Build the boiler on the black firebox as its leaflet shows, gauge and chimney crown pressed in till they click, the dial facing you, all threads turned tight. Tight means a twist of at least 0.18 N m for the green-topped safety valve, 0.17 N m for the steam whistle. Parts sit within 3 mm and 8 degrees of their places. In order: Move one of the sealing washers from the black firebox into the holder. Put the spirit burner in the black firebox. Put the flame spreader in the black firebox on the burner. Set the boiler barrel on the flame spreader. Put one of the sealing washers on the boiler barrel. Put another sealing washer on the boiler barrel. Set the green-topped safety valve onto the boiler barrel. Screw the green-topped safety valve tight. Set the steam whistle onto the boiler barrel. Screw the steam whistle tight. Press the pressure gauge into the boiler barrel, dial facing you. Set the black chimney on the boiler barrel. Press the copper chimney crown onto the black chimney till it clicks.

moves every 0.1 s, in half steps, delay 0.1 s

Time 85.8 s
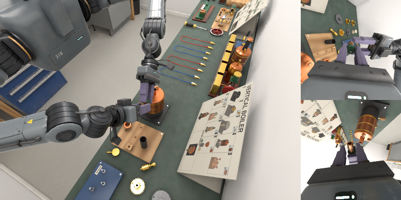C555 R491629328556559558418543536033e377579270 L492628332487550414445425464027e508577465

R486486483498498500500 L500498500
R478480474494496499500 L500496502502500500500
R477480468484492497500 L501486506508500499500
R481492464470486493500 L505470512520500498500
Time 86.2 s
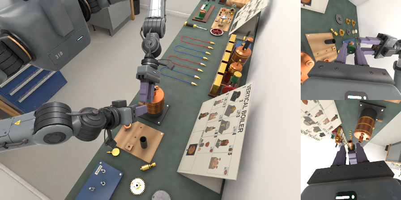C555 R487626324556561557417545533033e373578270 L492627333487552415445425463027e508576465

R489502467459478492500 L511458531533500495500e481420490
R497510468451472489500 L519452554545500492500e471402491
R499514468447470489500 L525462575551500493500e465404493
R499516466445472489500 L530480591555498493500
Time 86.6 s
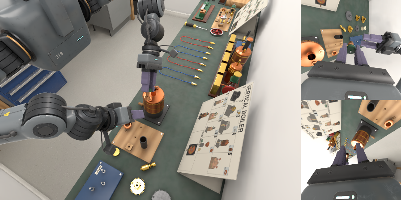C555 R485627316552573544418557501033e373573270 L495618341490573432442440445027e504561464

R499514466445472489500 L531508597555498493500
R499514466447470489500e513470509 L529534595555500493500
R501512464447470489500 L527558583555500491500
R501510464445472489500 L522576568555500491500
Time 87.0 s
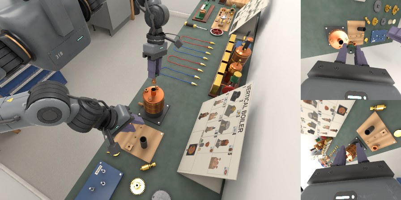C555 R485630309551583523428556460033e377567272 L501622362495594466440470426027e497547461

R501510464445472489500 L514580549549500494500
R501510466447470487500 L507572531537500495500
R501510466447470487500 L505552514522500496500
R503508466445472489500e498492502 L501532506
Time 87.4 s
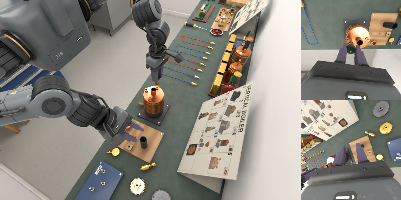C555 R485632301557582500446538425033e378564273 L504637371499600498439498421027e494545445

R503506468447474489500e496494502 L502514502502500498500
R505504472453474490500e492500499 L500504500
R502504476463478493500
R501504484474486494500
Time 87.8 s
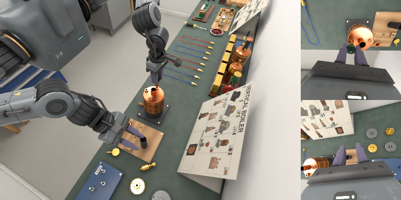C555 R486633294565574483465508407033e376563273 L504640371500600500439500420027e494547442

R501504492484492497500
hold
hold
L500500500
